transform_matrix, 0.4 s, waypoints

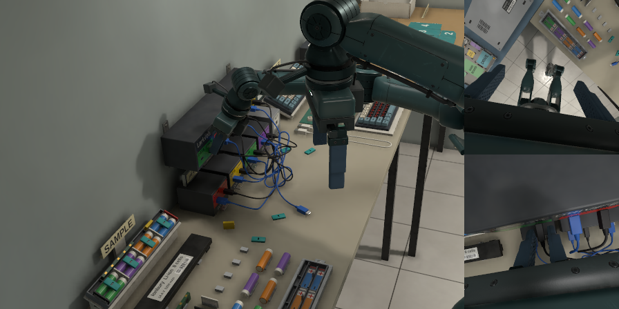R 625 -446 178, 40 -21 -89, -46 -89 0, 19. L 454 102 466, 0 0 -100, 0 -100 0, 110. Base. Camera 602 806 915, -1 -85 -52, -100 6 -7
right matrix: 0.792 -0.462 0.400 0.625 -0.414 -0.887 -0.205 -0.446 0.450 -0.003 -0.893 0.178; gripper: 0.019
left matrix: 1.000 0.001 0.001 0.454 0.001 -1.000 0.000 0.102 0.001 0.000 -1.000 0.466; gripper: 0.110
base: 0.000 0.000 0.000

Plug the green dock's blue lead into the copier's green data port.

right matrix: 0.792 -0.463 0.398 0.624 -0.415 -0.886 -0.207 -0.445 0.448 -0.001 -0.894 0.184; gripper: 0.026
